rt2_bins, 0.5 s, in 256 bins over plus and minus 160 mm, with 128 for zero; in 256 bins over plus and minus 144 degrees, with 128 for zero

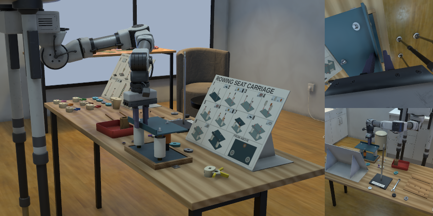R 415 -409 134, 2 1 -100, -100 2 -2, 24. Base. Camera -299 -1731 539, 51 83 -23, 85 -52 0

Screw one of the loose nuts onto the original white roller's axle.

0 144 157 155 128 129 137 200 128 128 128
